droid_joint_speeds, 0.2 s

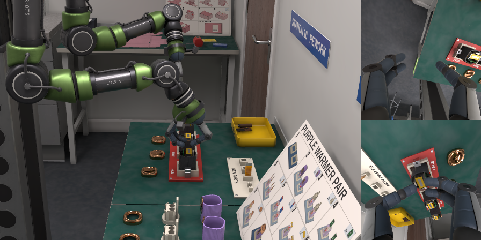R joints -16 -13 108 -12 -58 -145, 432 -116 98, 0 17 -99, -98 22 4, 13, tips 0 -16 129, 12 14 130, -12 14 130. L joints 27 -8 112 43 -109 87, 394 297 152, 4 -2 -100, 21 -98 3, 62, tips 0 40 146, 12 -39 147, -12 -38 147. Torso joints 741. Base. Camera 410 -1378 706, 0 92 -39, 100 1 1

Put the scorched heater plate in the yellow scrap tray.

[0.00, 0.00, -0.16, -0.02, 0.15, 0.04, 0.89, 0.000, 0.000, 0.000, 0.000, 0.000, 0.000, 0.000, 0.000, 0.000, 0.00, 0.00, 0.00, 0.00, 0.00, 0.00, 0.51, 0.000, 0.000, 0.000, 0.000, 0.000, 0.000, 0.000, 0.000, 0.000, 0.000, 0.000, 0.000, 0.00]
